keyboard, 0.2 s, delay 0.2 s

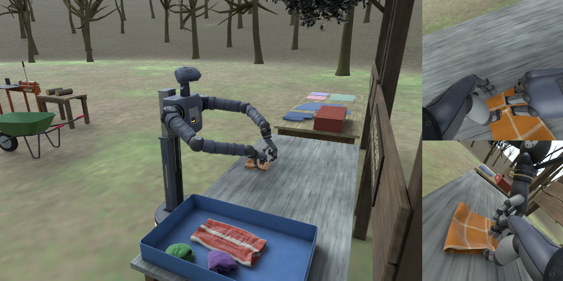R 303 790 1675, 19 96 21, 63 -29 72, 34, tips 15 22 125, 24 71 125, 6 71 125, -10 40 66, -22 39 60. L 360 765 1725, -40 90 -19, -87 -31 38, 36, tips 15 -21 125, 24 -72 126, 6 -72 125, -10 -40 66, -21 -39 59. Base. Camera 1616, -1 34 94, 100 2 0

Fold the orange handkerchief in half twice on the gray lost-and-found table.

R> a1 s1 x11 index 0 -2 0 middle 0 -2 0
